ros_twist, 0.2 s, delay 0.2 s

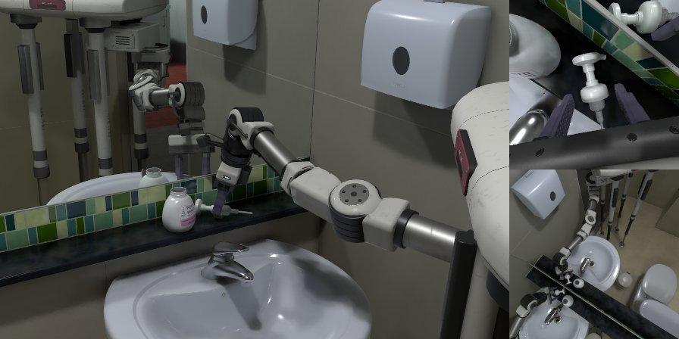R 633 668 973, 13 30 -95, 99 5 15, 60. Camera -627 295 1550, 91 21 -35, 23 -97 2

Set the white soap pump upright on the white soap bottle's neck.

twist: {linear: {x: 0.003, y: 0.004, z: -0.011}, angular: {x: 0.00, y: 0.00, z: 0.00}}
gripper: {position: 0.060}
